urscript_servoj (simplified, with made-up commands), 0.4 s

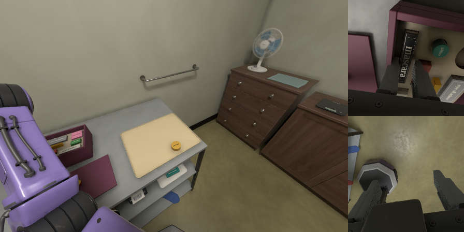R joints 153 -1 -41 78 48 -98 -10, 487 -469 304, 0 0 -100, 0 -100 0, 94. L joints 152 43 -88 83 63 -80 -125, 125 729 92, 17 -12 -98, 60 80 0, 25. Torso joints 650. Base. Camera 128 35 596, 70 30 -65, 40 -92 0
right: servoj([2.6638, -0.0100, -0.7091, 1.3556, 0.8367, -1.7106, -0.1735])
right: rq_move(0)
left: servoj([2.6451, 0.7489, -1.5372, 1.4484, 1.1018, -1.3967, -2.1756])
left: rq_move(187)
set_torso([0.650])
set_base([0.000, 0.000, 0.0000])

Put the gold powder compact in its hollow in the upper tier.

right: servoj([2.6649, -0.0133, -0.7082, 1.3575, 0.8370, -1.7103, -0.1720])
left: servoj([2.6641, 0.6999, -1.5816, 1.4306, 1.1195, -1.4888, -2.1232])
left: rq_move(200)
set_base([0.000, 0.000, 0.0006])
